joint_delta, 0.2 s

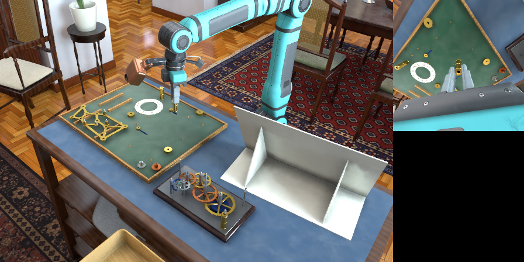R joints 19 -4 102 0 82 17, 584 -179 159, 0 -1 -100, 58 81 0, 16. Base. Camera 1415 454 820, -66 -43 -61, -56 83 3

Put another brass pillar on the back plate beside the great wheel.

R436536455504507564485 B500500500
